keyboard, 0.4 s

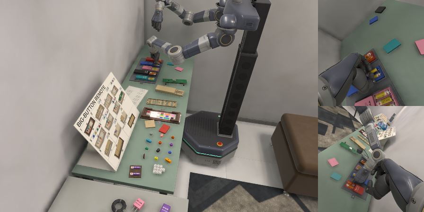R 21 654 1697, 0 100 0, -19 0 -98, 8, tips 17 31 107, 18 63 108, 6 44 74, -10 40 66, -21 39 60. L 9 894 1628, -1 99 -12, -17 -11 -98, 0, tips 18 -35 106, 19 -56 108, 7 -45 64, -10 -42 57, -22 -41 52. Base. Camera 915, 2 63 77, 100 -3 0

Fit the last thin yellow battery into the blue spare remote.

R> x1 L> a1 f5 thumb -1 5 2 index -1 -5 2
